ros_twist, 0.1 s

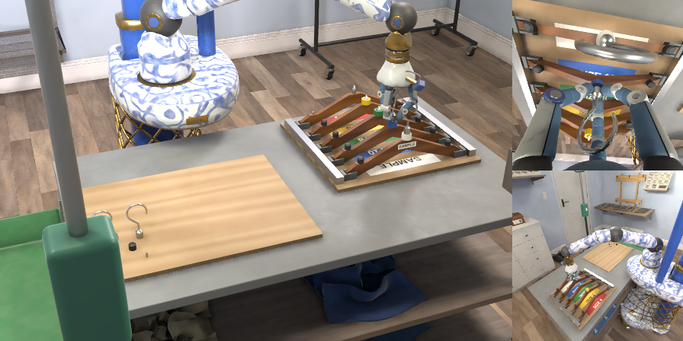R 452 486 121, -1 0 -100, -37 -93 0, 15, tips 0 -16 146, 11 9 146, -13 9 146. Base. Camera 1873 -360 921, -82 28 -51, 33 94 -2

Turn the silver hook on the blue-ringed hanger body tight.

twist: {linear: {x: 0.000, y: 0.000, z: 0.000}, angular: {x: 0.05, y: -0.07, z: 2.03}}
gripper: {position: 0.017}
thumb: {thumb_x: 0.000, thumb_y: 0.000, thumb_z: 0.000}
index: {index_x: 0.000, index_y: 0.000, index_z: 0.000}
middle: {middle_x: 0.000, middle_y: 0.000, middle_z: 0.000}
cmd_vel: {linear: {x: 0.000, y: 0.000}, angular: {z: 0.00}}
